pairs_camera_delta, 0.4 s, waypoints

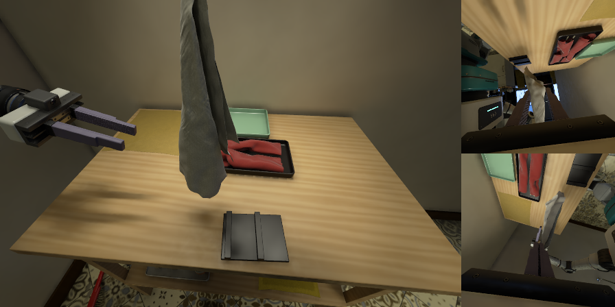R -15 -193 193, -67 39 63, -8 81 -58, 2. L -223 -36 371, 95 28 16, 8 -68 73, 40. Base. Head 6 43. Camera 440, 0 -73 -68

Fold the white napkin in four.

R: position x=+0 y=+0 z=+0 grip=-2 | base forward=+0 left=+0 turn_left=+0.0
